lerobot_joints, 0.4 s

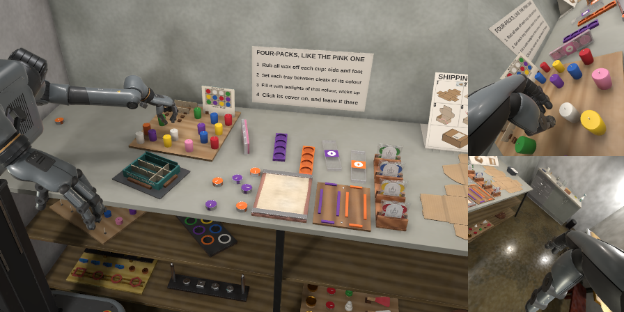R joints 37 126 -17 127 108 -57 37, 494 -341 1317, 0 0 -100, 100 0 0, 96, tips 17 -13 122, 29 106 123, 6 107 125, -18 107 121. L joints -36 40 23 103 28 -42 29, 320 657 896, 6 8 -100, -78 -62 -9, 13, tips 17 -32 124, 25 -61 125, 6 -62 125, -13 -41 66. Torso joints 768. Base. Camera 935 -901 1883, -17 79 -58, 98 19 -3
{"right_j1.pos": 36.8, "right_j2.pos": 125.9, "right_j3.pos": -17.1, "right_j4.pos": 126.7, "right_j5.pos": 108.4, "right_j6.pos": -57.4, "right_j7.pos": 36.9, "right_grip.pos": 100, "right_thumb_x.pos": 16.8, "right_thumb_y.pos": -12.7, "right_thumb_z.pos": 121.9, "right_index_x.pos": 29.1, "right_index_y.pos": 106.0, "right_index_z.pos": 123.5, "right_middle_x.pos": 5.6, "right_middle_y.pos": 107.0, "right_middle_z.pos": 124.6, "right_ring_x.pos": -18.0, "right_ring_y.pos": 106.8, "right_ring_z.pos": 121.1, "left_j1.pos": -36.1, "left_j2.pos": 39.6, "left_j3.pos": 22.6, "left_j4.pos": 102.7, "left_j5.pos": 28.0, "left_j6.pos": -42.0, "left_j7.pos": 29.1, "left_grip.pos": 14, "left_thumb_x.pos": 17.1, "left_thumb_y.pos": -31.7, "left_thumb_z.pos": 123.7, "left_index_x.pos": 24.8, "left_index_y.pos": -61.2, "left_index_z.pos": 124.7, "left_middle_x.pos": 5.6, "left_middle_y.pos": -61.6, "left_middle_z.pos": 124.6, "left_ring_x.pos": -13.1, "left_ring_y.pos": -40.5, "left_ring_z.pos": 66.5, "t1.pos": 768.4, "forward.pos": 0.0, "left.pos": 0.0, "turn_left.pos": 0.0}

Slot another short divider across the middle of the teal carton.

{"right_j1.pos": 36.7, "right_j2.pos": 125.8, "right_j3.pos": -17.0, "right_j4.pos": 126.7, "right_j5.pos": 108.3, "right_j6.pos": -57.5, "right_j7.pos": 37.0, "right_grip.pos": 100, "right_thumb_x.pos": 16.8, "right_thumb_y.pos": -12.7, "right_thumb_z.pos": 121.9, "right_index_x.pos": 29.1, "right_index_y.pos": 105.9, "right_index_z.pos": 123.5, "right_middle_x.pos": 5.6, "right_middle_y.pos": 107.0, "right_middle_z.pos": 124.6, "right_ring_x.pos": -18.0, "right_ring_y.pos": 106.8, "right_ring_z.pos": 121.1, "left_j1.pos": -25.8, "left_j2.pos": 39.1, "left_j3.pos": 27.0, "left_j4.pos": 89.0, "left_j5.pos": 20.6, "left_j6.pos": -47.3, "left_j7.pos": 38.2, "left_grip.pos": 14, "left_thumb_x.pos": 17.2, "left_thumb_y.pos": -31.6, "left_thumb_z.pos": 123.7, "left_index_x.pos": 24.5, "left_index_y.pos": -61.8, "left_index_z.pos": 124.7, "left_middle_x.pos": 5.6, "left_middle_y.pos": -61.7, "left_middle_z.pos": 124.6, "left_ring_x.pos": -13.1, "left_ring_y.pos": -40.5, "left_ring_z.pos": 66.6, "t1.pos": 768.4, "forward.pos": 0.0, "left.pos": 0.0, "turn_left.pos": 0.0}
